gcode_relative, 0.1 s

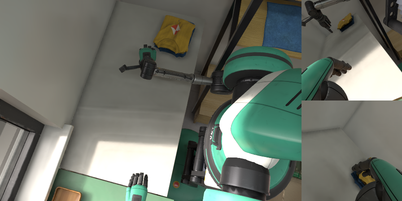R 412 -345 146, 3 -13 -99, 29 -95 14, 96, tips 15 -12 123, 21 105 125, 4 106 125, -13 107 122, -28 104 102. L 276 219 149, 2 -14 -99, -10 99 -14, 96, tips 15 12 123, 21 -106 124, 4 -106 126, -13 -107 121, -28 -105 102. Base. Camera 247 195 1199, 8 -32 -94, -97 -24 0

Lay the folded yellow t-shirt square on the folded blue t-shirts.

M2
